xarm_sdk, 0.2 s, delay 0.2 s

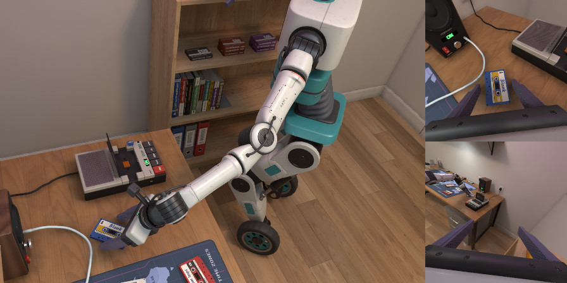R 431 -16 366, 34 81 -48, 94 -32 11, 128. L 357 809 19, 61 4 -79, 7 -100 0, 90. Camera 2 1323 1014, 17 -69 -70, -92 -36 13
right.set_servo_cartesian([430.9, -15.7, 365.9, 166.5, -60.6, 82.9])
right.set_gripper_position(850)
left.set_servo_cartesian([356.6, 809.4, 18.9, 179.9, -38.0, 3.8])
left.set_gripper_position(595)

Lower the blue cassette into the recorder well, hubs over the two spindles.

left.set_servo_cartesian([356.7, 809.2, 18.7, 179.8, -38.0, 3.8])
left.set_gripper_position(307)
